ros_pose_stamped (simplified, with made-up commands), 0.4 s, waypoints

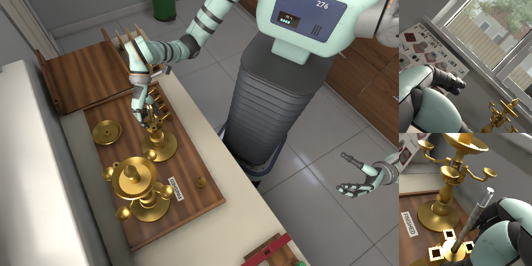R 541 -260 201, 1 39 -92, 100 5 3, 27, tips 13 12 105, 13 67 105, 5 37 62. L 415 292 250, 17 -98 9, -98 -18 -9, 81, tips 13 10 103, 18 -89 104, 3 -89 105. Camera 807 71 829, -43 -24 -87, -53 85 2
right_pose: {position: {x: 0.5412, y: -0.2596, z: 0.2005}, orientation: {x: -0.674, y: -0.711, z: -0.147, w: 0.135}}
right_gripper: {position: 0.0273}
right_thumb: {thumb_x: 0.0127, thumb_y: 0.0120, thumb_z: 0.1045}
right_index: {index_x: 0.0130, index_y: 0.0669, index_z: 0.1054}
right_middle: {middle_x: 0.0053, middle_y: 0.0369, middle_z: 0.0623}
left_pose: {position: {x: 0.4149, y: 0.2916, z: 0.2495}, orientation: {x: 0.496, y: -0.457, z: 0.586, w: 0.449}}
left_gripper: {position: 0.0806}
left_thumb: {thumb_x: 0.0127, thumb_y: 0.0103, thumb_z: 0.1033}
left_index: {index_x: 0.0178, index_y: -0.0890, index_z: 0.1043}
left_middle: {middle_x: 0.0034, middle_y: -0.0895, middle_z: 0.1053}

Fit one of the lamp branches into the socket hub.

right_pose: {position: {x: 0.5405, y: -0.2617, z: 0.2209}, orientation: {x: -0.674, y: -0.711, z: -0.147, w: 0.135}}
right_gripper: {position: 0.0271}
right_thumb: {thumb_x: 0.0124, thumb_y: 0.0115, thumb_z: 0.1045}
right_index: {index_x: 0.0126, index_y: 0.0662, index_z: 0.1054}
right_middle: {middle_x: 0.0053, middle_y: 0.0369, middle_z: 0.0619}
left_pose: {position: {x: 0.4150, y: 0.2916, z: 0.2495}, orientation: {x: 0.497, y: -0.456, z: 0.586, w: 0.449}}
